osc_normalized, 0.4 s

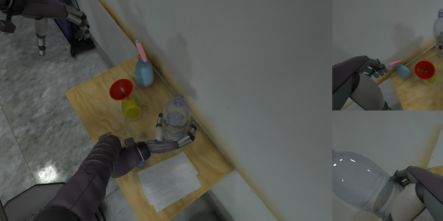R 794 -40 158, 87 50 0, 50 -87 0, 86, tips 15 -7 140, 21 94 141, 4 94 141, -12 95 136, -27 95 121. L 597 267 365, 0 0 -100, -100 0 0, 114, tips 15 24 137, 21 -109 141, 4 -109 141, -13 -110 136, -28 -111 118. Camera 562 -266 870, 27 34 -90, 82 -57 3

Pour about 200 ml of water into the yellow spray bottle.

[0.047, 0.030, -0.001, 0.000, 0.000, 0.000, -0.15, 0.000, 0.081, 0.001, 0.000, -0.045, 0.000, 0.000, -0.033, -0.003, 0.000, -0.053, 0.000, 0.001, -0.044, 0.001, 0.000, 0.000, 0.000, 0.000, 0.000, 0.000, -1.00, 0.000, 0.000, 0.000, 0.000, 0.000, 0.000, 0.000, 0.000, 0.000, 0.000, 0.000, 0.000, 0.000, 0.000, 0.000]
